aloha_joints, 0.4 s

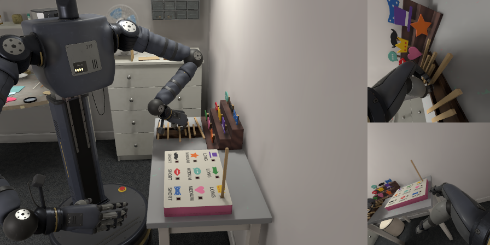R joints 42 45 -55 59 141 -65 -33, 545 -211 126, -39 80 -46, 88 47 8, 96, tips 15 -12 123, 21 106 124, 4 106 125, -13 107 122, -28 104 102. L joints 51 58 -112 125 29 -112 123, 241 371 26, -44 38 -82, -65 -76 0, 0, tips 15 -37 124, 16 -56 125, 7 -44 68, -10 -40 60, -21 -40 54. Torso joints 675. Base. Camera 1164 -497 719, -64 62 -46, 70 71 -1
[0.887, 1.005, -1.952, 2.173, 0.511, -1.952, 2.144, 0.00, 0.015, -0.037, 0.124, 0.016, -0.056, 0.125, 0.007, -0.044, 0.068, -0.010, -0.040, 0.060, -0.021, -0.040, 0.054, 0.726, 0.778, -0.955, 1.026, 2.453, -1.130, -0.579, 1.00, 0.015, -0.012, 0.123, 0.021, 0.106, 0.124, 0.004, 0.106, 0.125, -0.013, 0.107, 0.122, -0.028, 0.104, 0.102, 0.675, 0.000, 0.000, 0.000]

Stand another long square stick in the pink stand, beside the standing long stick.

[0.934, 1.058, -1.908, 2.268, 0.528, -1.979, 2.123, 0.00, 0.017, -0.049, 0.120, 0.018, -0.045, 0.122, 0.007, -0.044, 0.064, -0.010, -0.041, 0.057, -0.021, -0.040, 0.052, 0.726, 0.778, -0.954, 1.025, 2.453, -1.131, -0.580, 1.00, 0.015, -0.012, 0.123, 0.021, 0.106, 0.124, 0.004, 0.106, 0.125, -0.013, 0.107, 0.122, -0.028, 0.104, 0.102, 0.675, 0.000, 0.000, 0.000]
